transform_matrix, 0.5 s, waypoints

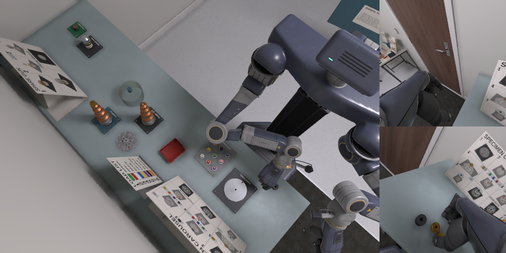R 293 99 42, -1 0 -100, 98 18 -1, 30, tips 16 16 124, 15 78 126, 7 44 74, -10 40 66, -21 39 59. L 443 292 325, 29 -19 -94, -54 -84 0, 32, tips 16 -14 124, 15 -79 125, 6 -43 74, -10 -40 66, -21 -39 59. Base. Camera 671 -17 1300, -23 -24 -94, -71 70 0
right matrix: -0.183 0.983 -0.006 0.293 0.983 0.183 -0.004 0.099 -0.002 -0.006 -1.000 0.042; gripper: 0.030; thumb: 0.016 0.016 0.124; index: 0.015 0.078 0.126; middle: 0.007 0.044 0.074; ring: -0.010 0.040 0.066; little: -0.021 0.039 0.059
left matrix: 0.787 -0.542 0.293 0.443 -0.510 -0.840 -0.186 0.292 0.347 -0.003 -0.938 0.325; gripper: 0.032; thumb: 0.016 -0.014 0.124; index: 0.015 -0.079 0.125; middle: 0.006 -0.043 0.074; ring: -0.010 -0.040 0.066; little: -0.021 -0.039 0.059
base: 0.000 0.000 0.000

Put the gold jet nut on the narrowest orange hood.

right matrix: -0.185 0.983 -0.004 0.292 0.983 0.185 -0.001 0.098 0.000 -0.004 -1.000 0.023; gripper: 0.022; thumb: 0.015 0.021 0.124; index: 0.015 0.072 0.126; middle: 0.007 0.044 0.073
